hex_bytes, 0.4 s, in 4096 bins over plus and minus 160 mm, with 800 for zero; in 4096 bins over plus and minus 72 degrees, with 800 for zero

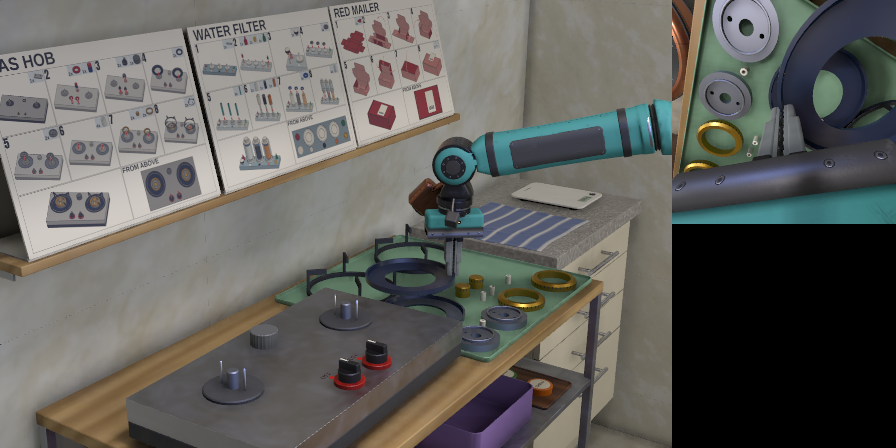R 233 710 1857, 0 100 1, -100 0 -6, 3. Camera 831, 0 31 95, 100 0 0

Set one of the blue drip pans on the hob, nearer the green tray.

B7CBA16C27F98017B7FEE
